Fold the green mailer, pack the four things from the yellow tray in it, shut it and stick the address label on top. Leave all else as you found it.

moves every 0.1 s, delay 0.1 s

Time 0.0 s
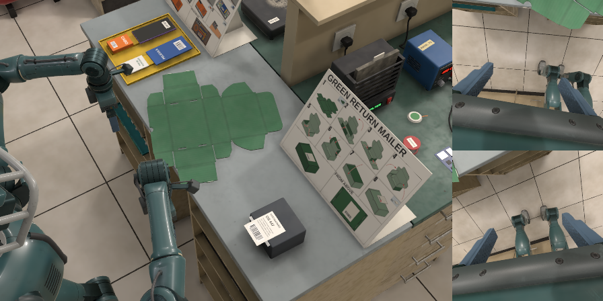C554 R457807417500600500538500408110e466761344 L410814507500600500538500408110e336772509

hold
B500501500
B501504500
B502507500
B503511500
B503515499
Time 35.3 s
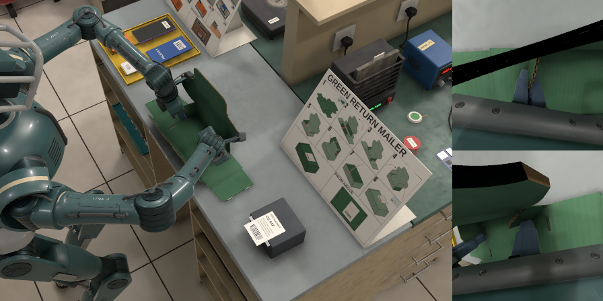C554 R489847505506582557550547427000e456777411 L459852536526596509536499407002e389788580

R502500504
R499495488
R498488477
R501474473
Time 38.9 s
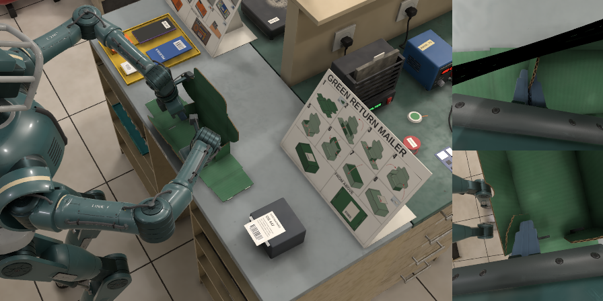C554 R469845491476590538585500553000e455779403 L459852536526596509536499407002e389788580

R497502500
R512491499
R524479497
R528464492e498484500
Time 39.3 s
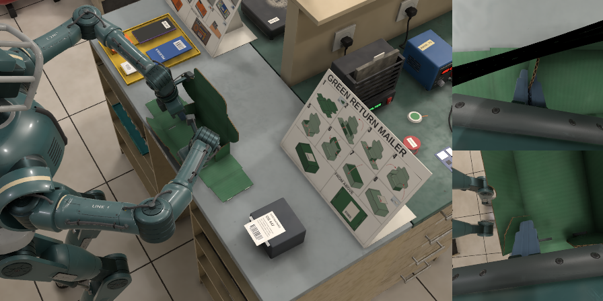C554 R472842491475590537583500556000e455779404 L459852536526596509536499407002e389788580

R525458489498500499540
R521472494489500492540
R517493500480500486540
R515505505474500483540
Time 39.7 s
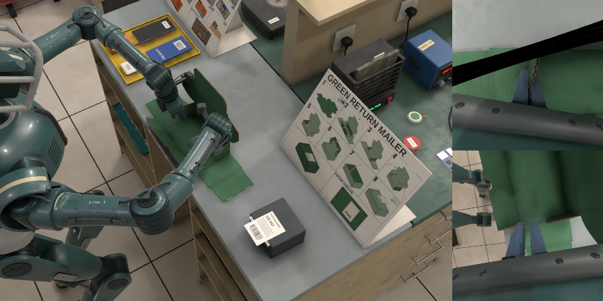C554 R479830488481594528582499557015e454773405 L459852536526596509536499407002e389788580

R514505505475500483532e496478546
R510503503484500488500
R505501501
hold
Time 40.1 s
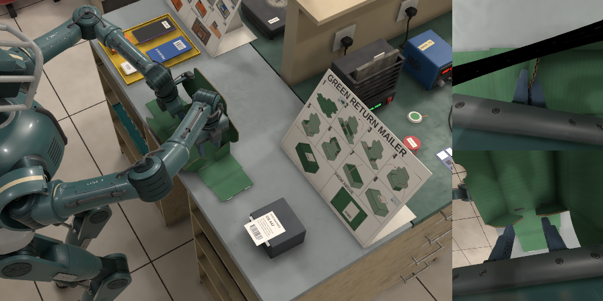C554 R484831489501600501583499556051e453764422 L459852536526596509536499407002e389788580

hold
R498509500500500501512
R496516500500500501496
R499517502
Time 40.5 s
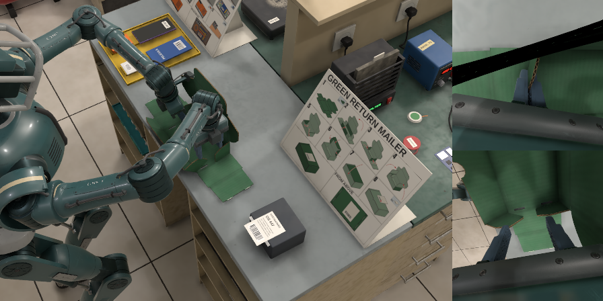C554 R483834488500600501583500556063e454766421 L459852536526596509536499407002e389788580

R505512505500500500470
R507513505
R507514505499500500474
R507515505
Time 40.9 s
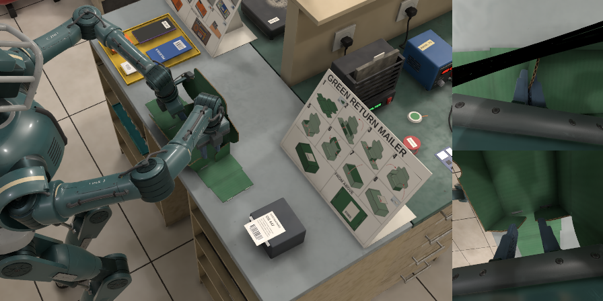C554 R485837490500600500583499556026e454768424 L459852536526596509536500407002e390788580

R506516504 L499512501
R504513503 L504507498
R501511501 L509503495500500502516
L510502494
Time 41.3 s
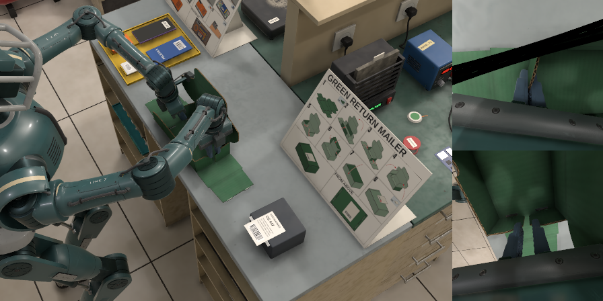C554 R486839492501600500583499556016e454770426 L460852536525596510536500407006e391788579

L508502496499500501500
R500511499500500501500 L503502499
L502498500
L502479500
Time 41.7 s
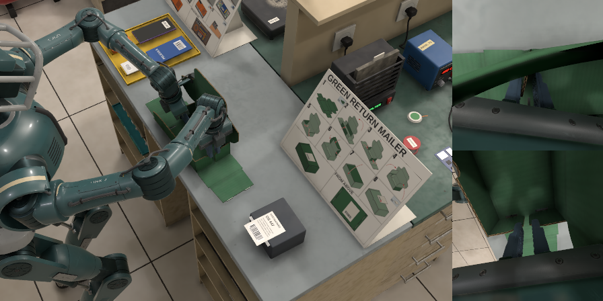C554 R486839492501600501583499556016e454770425 L462852535524597509536500407018e392788578

L500459500500500500482
L492454498496498498500e490478509
L482464495491496496500e481485517
L467481491485494494500e467499528
